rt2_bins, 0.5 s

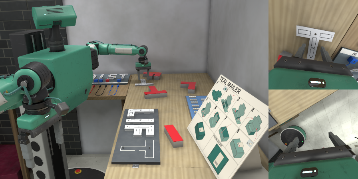R 405 -562 223, 0 0 -100, 0 -100 0, 110. L 257 685 40, 0 0 -100, -92 -40 0, 56. Base. Camera 862 -1034 606, -35 87 -34, 93 35 -4

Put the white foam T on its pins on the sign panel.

0 128 128 128 128 128 128 0 128 128 109 128 128 128 126 128 128 128
